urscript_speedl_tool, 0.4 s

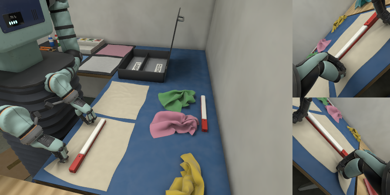R -297 516 364, 1 100 0, 98 -1 -22, 0, tips 12 43 99, 17 42 102, 3 46 103. L -256 517 542, 0 100 0, -98 0 21, 0, tips 13 -39 100, 18 -45 103, 4 -51 103. Base. Camera 527, 0 58 81, 100 0 0

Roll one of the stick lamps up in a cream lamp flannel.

speedl(in_tool([0.000, 0.001, -0.004, 0.00, 0.00, 0.00]), a=5) # right
rq_move(255) # right
set_thumb([0.000, 0.000, 0.000]) # right
set_index([0.000, 0.000, 0.000]) # right
set_middle([0.001, -0.003, -0.001]) # right
speedl(in_tool([0.000, 0.000, 0.000, 0.00, 0.00, 0.00]), a=5) # left
rq_move(208) # left
set_thumb([-0.007, 0.051, 0.020]) # left
set_index([0.001, -0.040, 0.014]) # left
set_middle([0.000, -0.009, 0.007]) # left
set_base([0.000, 0.000, 0.000])
